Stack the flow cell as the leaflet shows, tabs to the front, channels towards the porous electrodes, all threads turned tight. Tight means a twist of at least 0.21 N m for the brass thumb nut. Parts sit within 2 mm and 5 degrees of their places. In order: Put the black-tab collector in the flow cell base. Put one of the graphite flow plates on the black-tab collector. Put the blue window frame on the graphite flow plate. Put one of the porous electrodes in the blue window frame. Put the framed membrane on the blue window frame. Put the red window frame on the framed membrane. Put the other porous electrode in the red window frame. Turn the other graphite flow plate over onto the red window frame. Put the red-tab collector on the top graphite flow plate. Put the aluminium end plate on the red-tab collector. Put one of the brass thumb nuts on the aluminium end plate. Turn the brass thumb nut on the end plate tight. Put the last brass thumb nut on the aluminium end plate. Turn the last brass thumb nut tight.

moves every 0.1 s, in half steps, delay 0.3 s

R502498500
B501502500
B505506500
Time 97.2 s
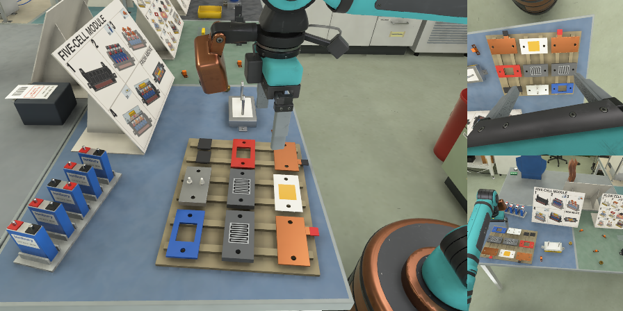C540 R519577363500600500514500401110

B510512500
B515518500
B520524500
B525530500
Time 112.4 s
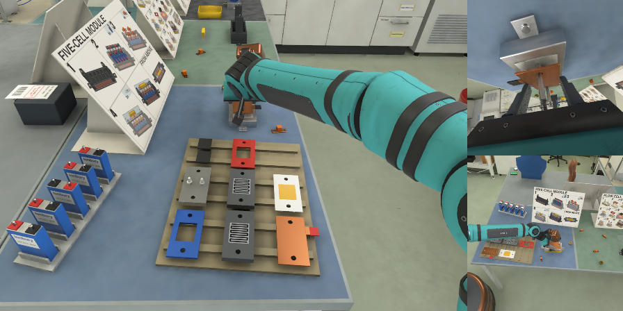C540 R511623459498570572400500497057

R503506496
hold
hold
hold
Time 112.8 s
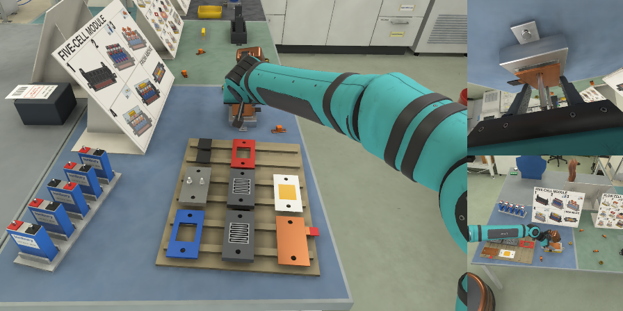C540 R511625459498570572400500497057

hold
R502498498500500500510
hold
hold
hold
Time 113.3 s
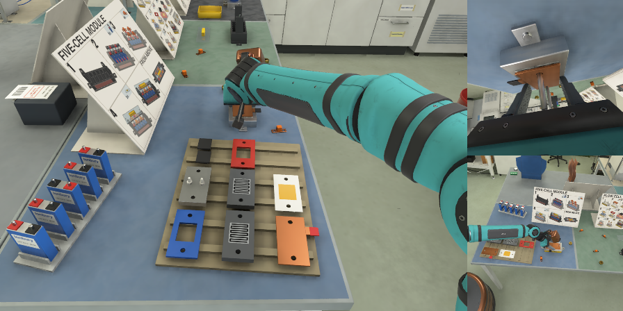C540 R511625459498570572400500497060

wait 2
R502478498
R501458492500500500503
R501440472
R501438443
R501448409500502500500
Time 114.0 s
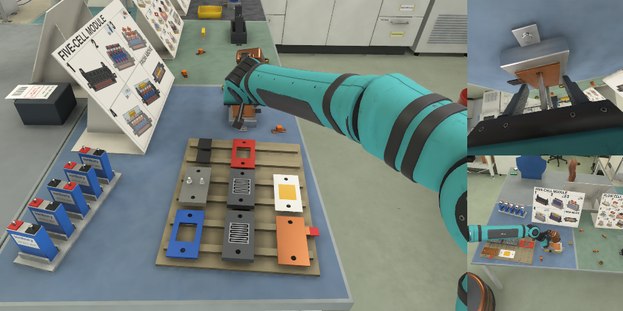C540 R511624459498570572400500497067

R499460386500504500505
R500472372
R499476367498504500500
R501480366
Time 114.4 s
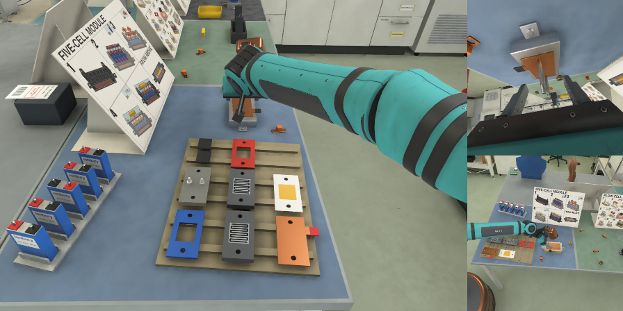C540 R511614448498570572400500497076

R499482365496504501500
R499486365498504502500
R499490365498504502500
R499494365498504500500
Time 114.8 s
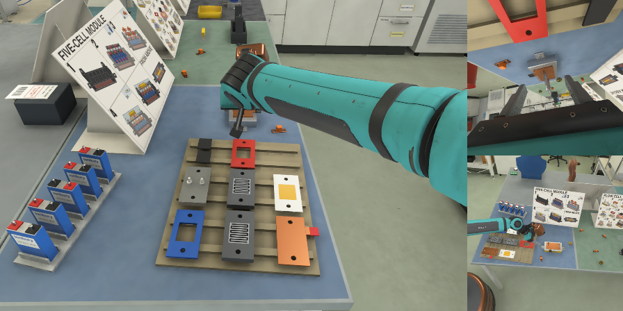C540 R510611425500570572400501499075

R499496365496504499500
R499498365496504499500
R499502367496504501500
R501510378
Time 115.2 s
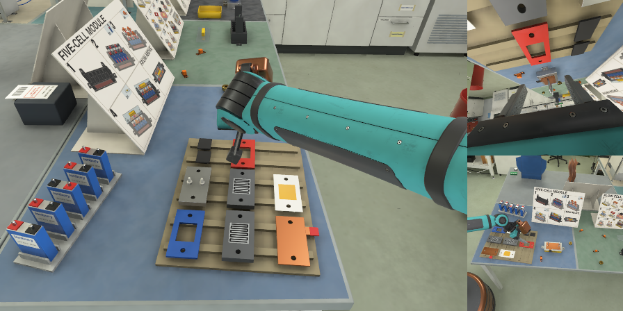C540 R510609402501570571400500502075

R499518396498504502500
R501528433
R500532469498502500500
R501524494
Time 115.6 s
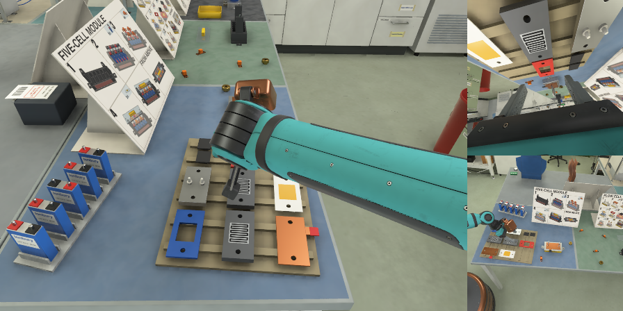C540 R510610379503571570400500504075

hold
hold
hold
hold
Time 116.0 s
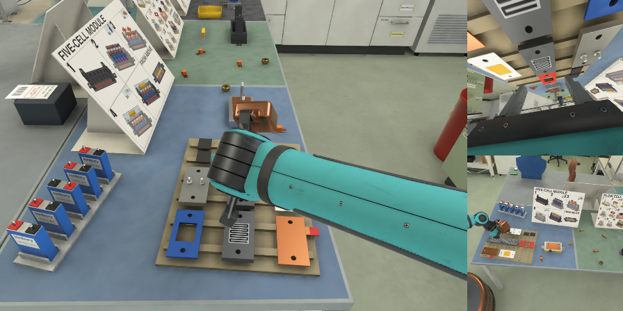C540 R510615374504572570400500505075

hold
R503510505
R502522509
R502534511
R500536510
R501534506
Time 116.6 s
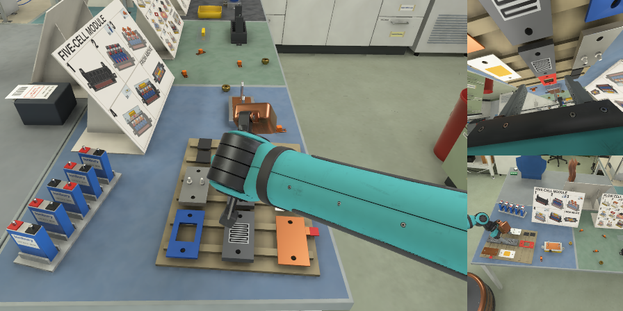C540 R510616374504572569400500505075

R503530505
R502526500
R502522498
R502514498
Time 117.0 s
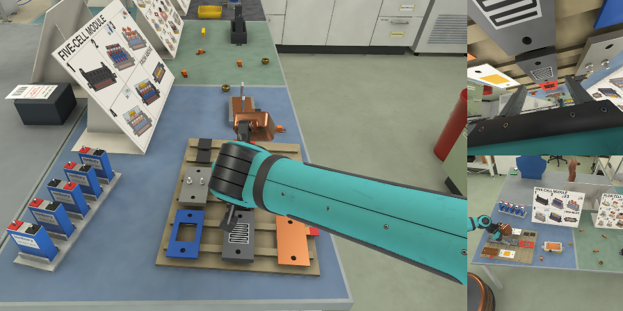C540 R510623376504572569400500505075

hold
hold
hold
R502498498500500500470
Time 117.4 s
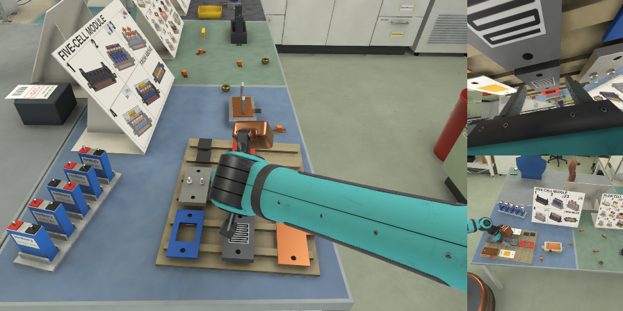C540 R510627376504572569400500505075

hold
hold
hold
hold
hold
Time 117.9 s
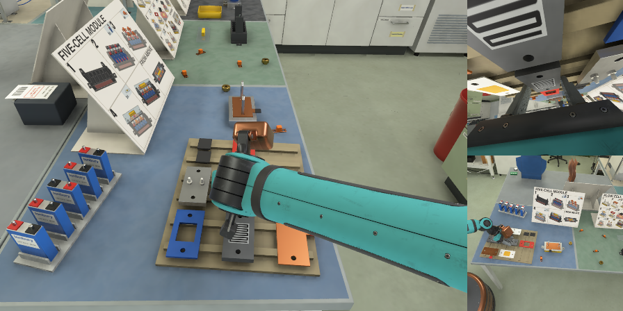C540 R510627376504572569400500505057

R502476500
R501456504
R505440529
R508440556
R509452593
R509460614500498500500
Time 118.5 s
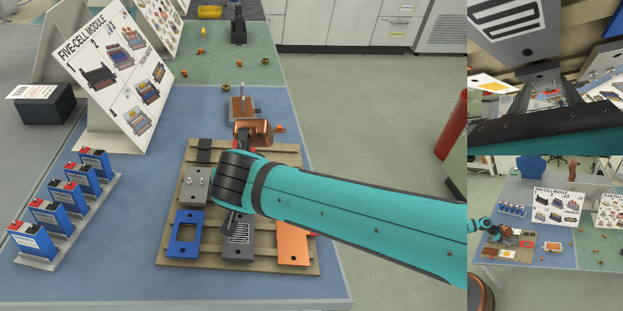C540 R510623377504572569400500505057

R510464628
R510458630
R508452628502496500500
R507446625504494501500
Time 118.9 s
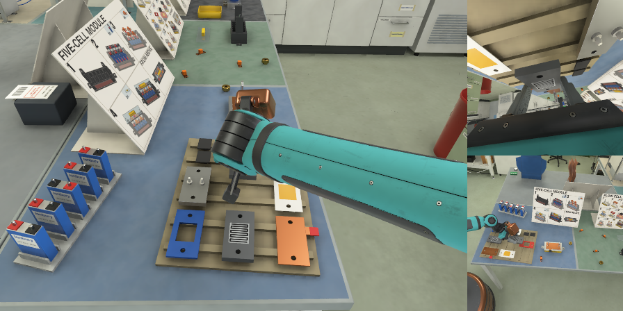C540 R511615393503573569400500505057

R507442623504494501500
R505442623504494501500
R503446625502494500500
R502454629502494498500
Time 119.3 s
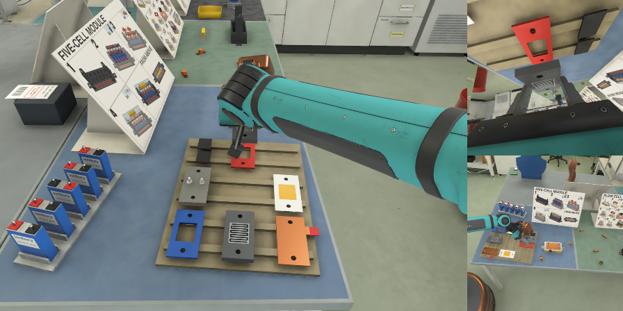C540 R512607416501572569400500502057

R500472628
R498494626502496500500
R497516609
R500532587
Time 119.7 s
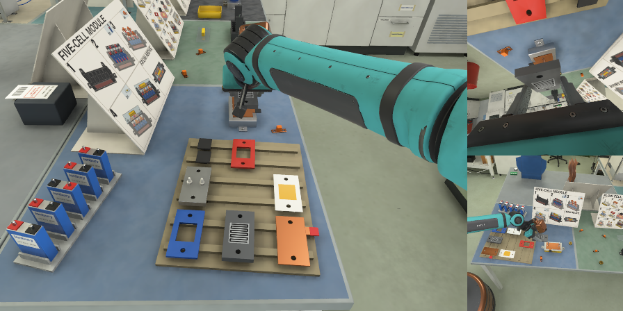C540 R512599438499572569400501498057

R500538553
R501538525
R501524506
hold
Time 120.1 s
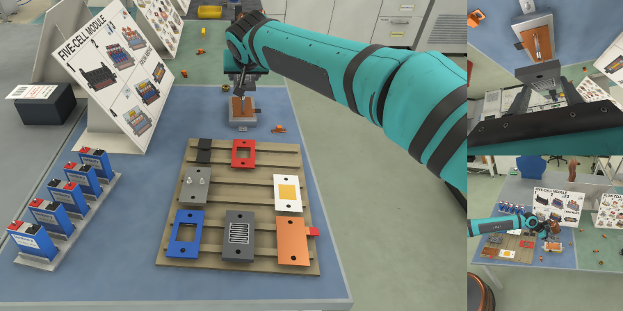C540 R511603457498572569400500497057

hold
hold
hold
R502498498
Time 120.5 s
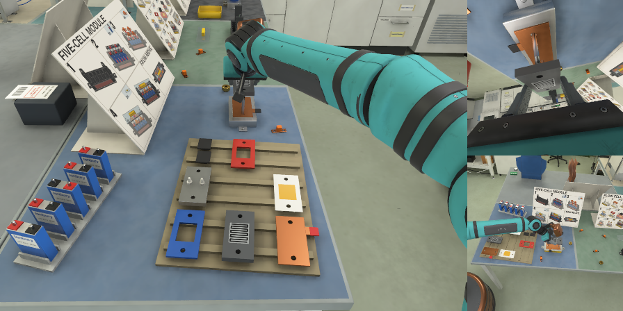C540 R511607459498572570400500497057

R502500498
R502504498
R502506498
R503508496
R503508496
R503508496
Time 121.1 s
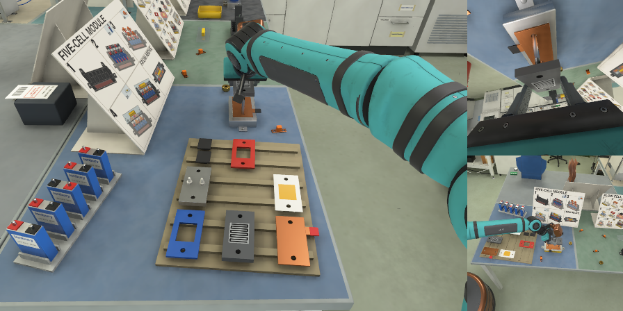C540 R511608459498572570400500497057

R502510498
R502510498
R502510498
R502508498
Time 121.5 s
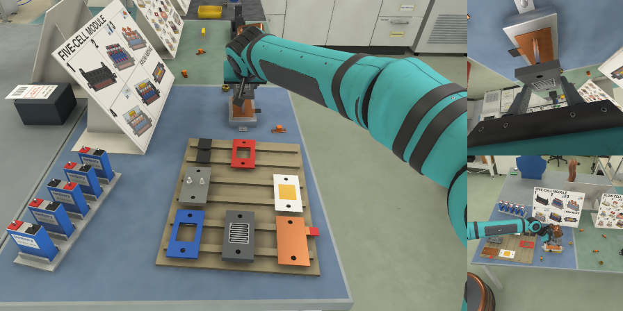C540 R511610459498572570400500497057

R500510498
R500510498
R502510498
R502508498
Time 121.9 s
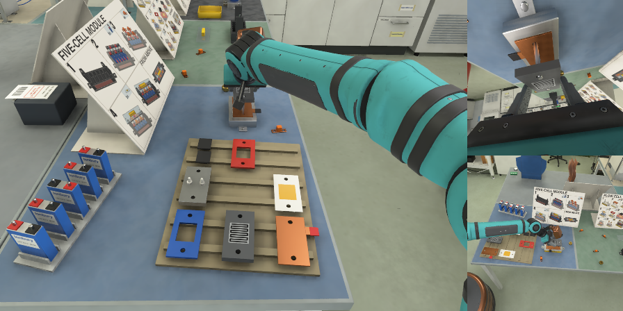C540 R511613459498572570400500497057

R502508498
R502508498
R502510498
R502510498
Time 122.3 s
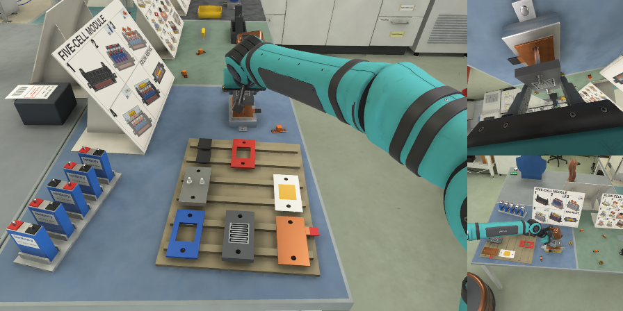C540 R511615459498572570400500497057

R502510498
R502510498
R502510498
R502510498
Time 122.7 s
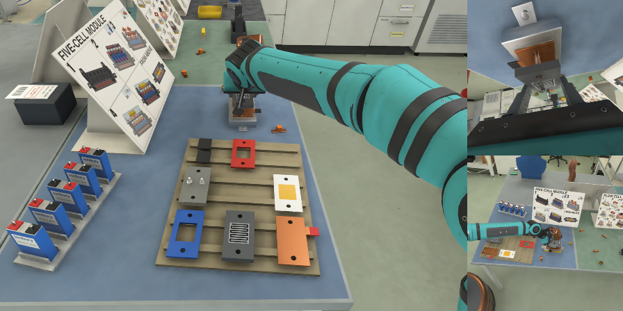C540 R511618459498572570400500497057

R502508498
R502508498
R502510498
R502510498
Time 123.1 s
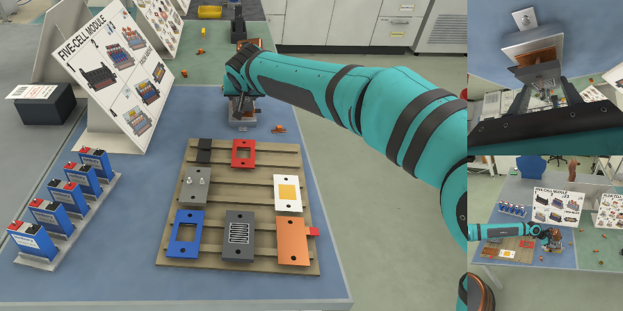C540 R511620459498572570400500497057

R500510498
R500510498
R500510498
hold
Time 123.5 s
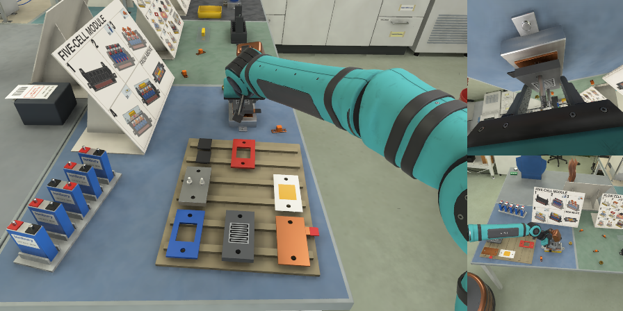C540 R511622459498572570400500497057

hold
hold
R502498498500500500511
hold
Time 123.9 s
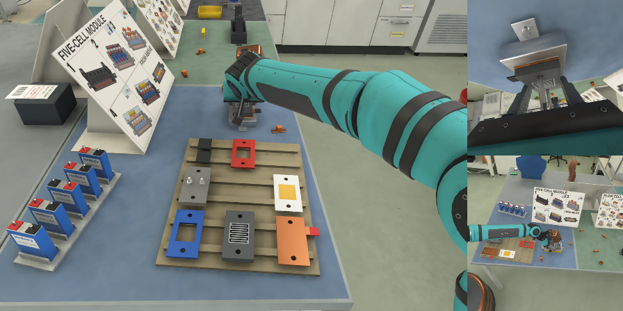C540 R511624459498572570400500497057

hold
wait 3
R503478496
R501458492500500500503
R503436474
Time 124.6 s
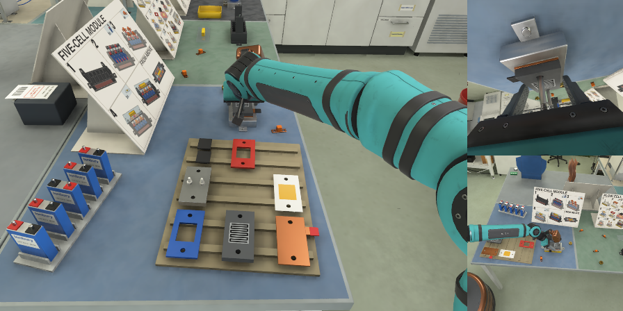C540 R511624459498572570400500497068

R502432449500502500503
R500436416
R494448391
R487466375500502500500
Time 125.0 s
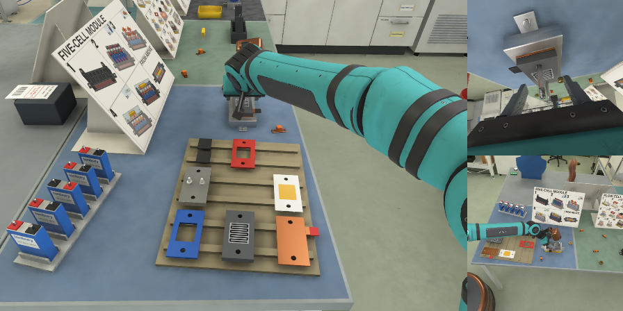C540 R511616456498572569400500497074

R478480372500504500500
R471494372
R467502372498504500500
R464508371498504502500
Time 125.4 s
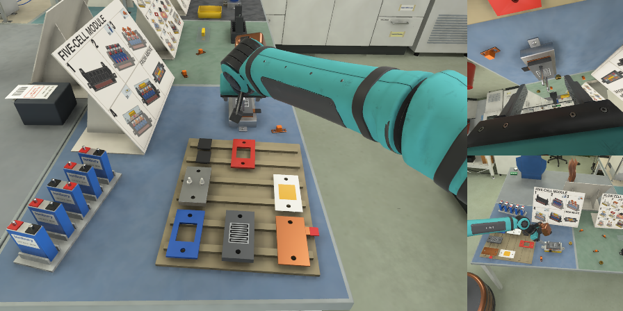C540 R509609435499571570400500499074

R461510372498504502500
R461510372
R461510372498502500500
R461508372498504500500
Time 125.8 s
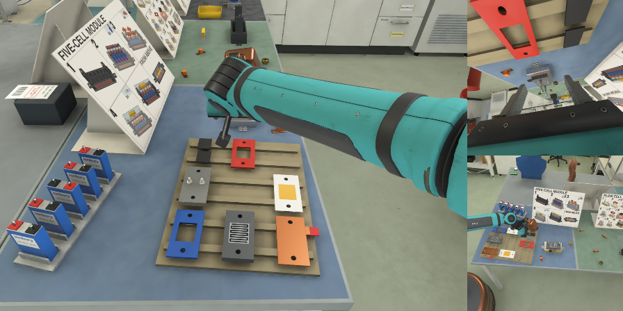C540 R502610413501572570400500501074

R461506372
R464504371
R466500369
R468496370
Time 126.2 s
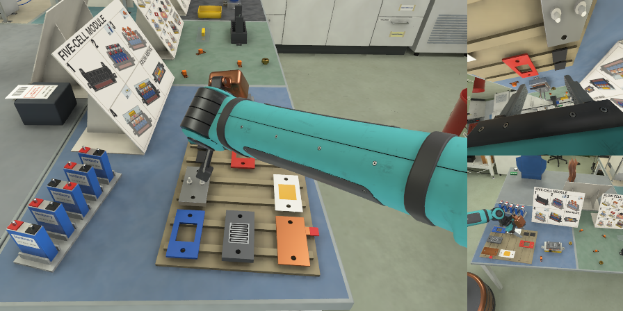C540 R496612394503572570400500503074

R467496372498502502500
R467494372
R467494372500502500500
R472496381
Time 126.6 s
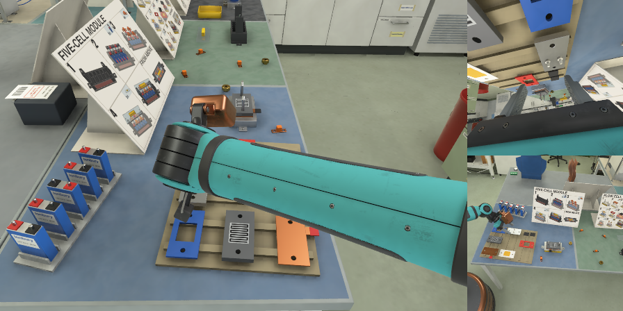C540 R489612368503572570400500504074

R475504395
R482518433
R490526469
R497524495
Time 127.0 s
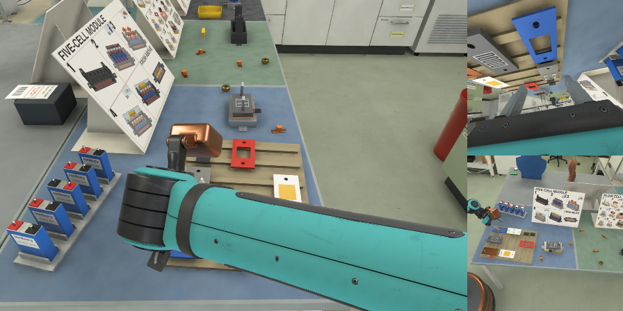C540 R484612347504571570400500505074

hold
hold
hold
R501514506
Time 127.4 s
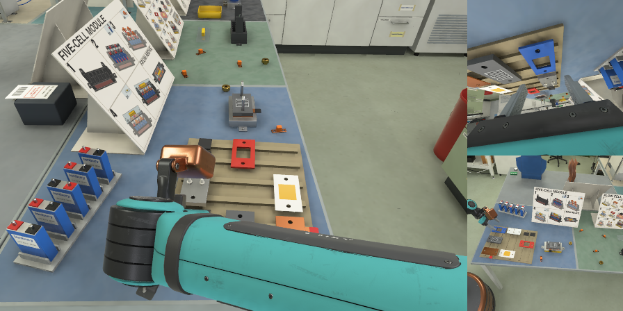C540 R483616344504572570400500505074

R502532513
R501544515
R500542510
R502538502
R502534500
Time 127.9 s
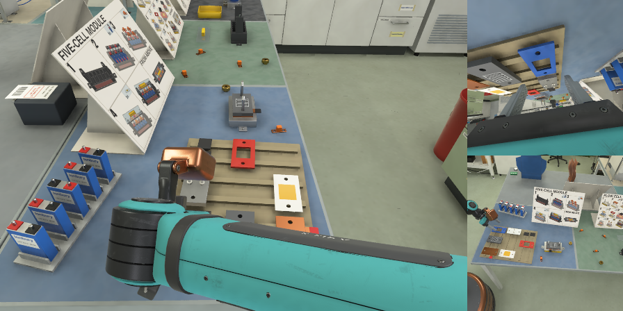C540 R483618345504572570400500505074

R502520498
hold
hold
R502498498
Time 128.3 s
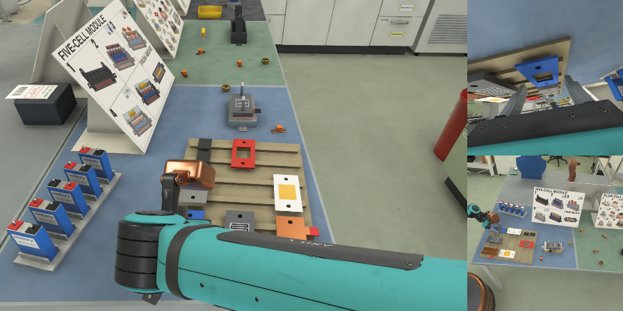C540 R482627346504572570400500505074

hold
hold
hold
R502498498500500500477
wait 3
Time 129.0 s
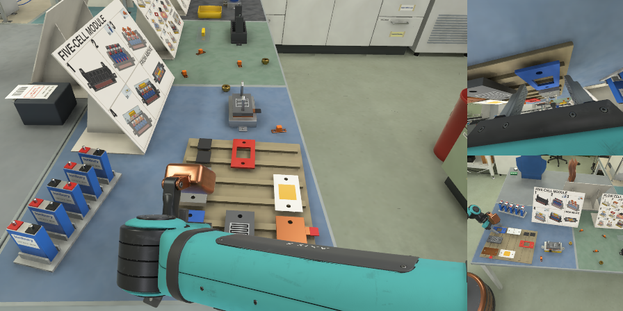C540 R483627346504572570400500505074

hold
R502498498500500500493
R502498498500500500504
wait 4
R502480498
R504460501
R509434506
R519422518
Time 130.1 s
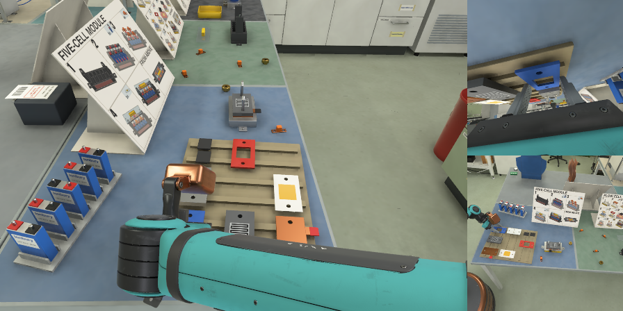C540 R483627346504572569400500505057

R527426548500502502500
R533438582
R535452606
R533460616
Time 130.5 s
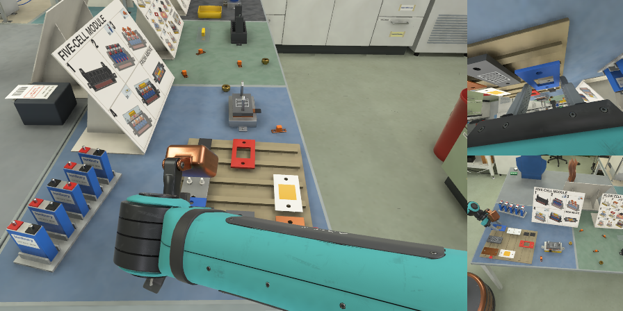C540 R485615349504572569400500505057

R532464618
R530466620
R530466620
R530468620
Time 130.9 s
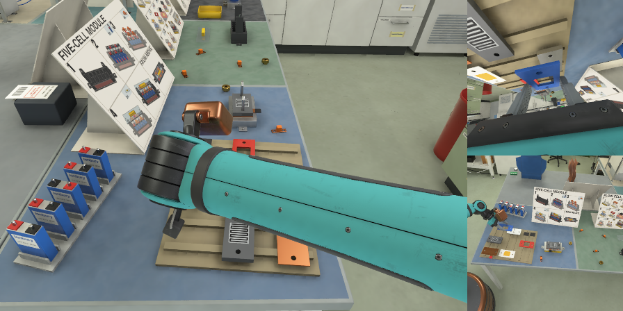C540 R490608369504573569400500506057

R530468620
R530468620
R530468620
R530468620
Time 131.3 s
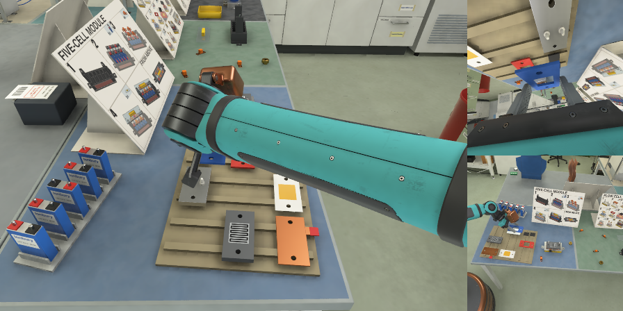C540 R495604387504573569400500506057

R530470620
R530474620502498498500
R530480622
R530484622502496500500
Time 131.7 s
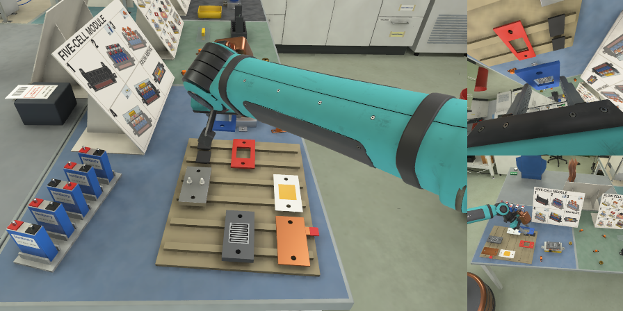C540 R499599409504573569400500506057

R532494622502496500500
R532504620502494500500
R530518618502492500500
R528528611502492500500
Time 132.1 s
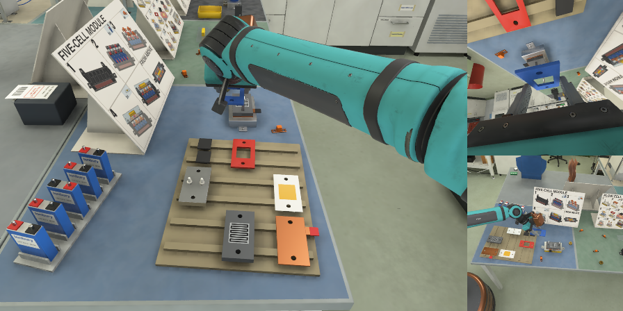C540 R505596433503573569400500504057

R525536592502492500500
R521540571502494500500
R513540541502496500500
R508536520502498500500
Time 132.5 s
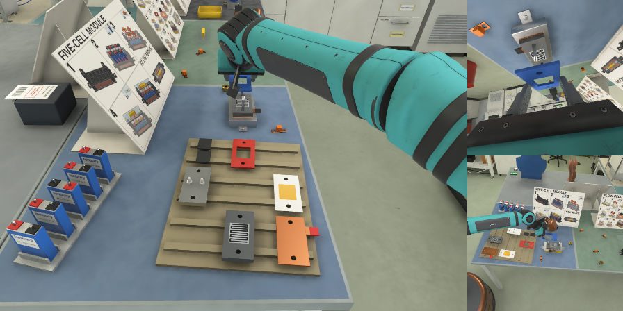C540 R510600453500572569400500499057

R503522505
hold
R502498498
hold
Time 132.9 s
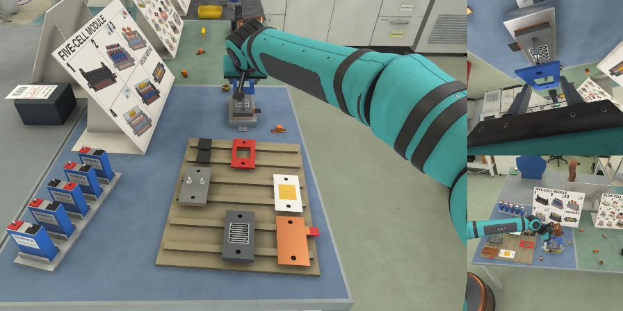C540 R511607459498572570400500497057

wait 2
R500498498
R500502498
R500506498
R502510498
R502510498
